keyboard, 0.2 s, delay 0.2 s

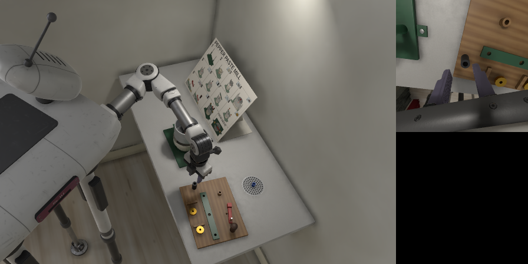R 99 1210 707, -1 100 0, 69 1 -72, 37. Camera 1304, 7 79 61, 100 -9 0

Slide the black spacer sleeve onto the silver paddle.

> f1 s1
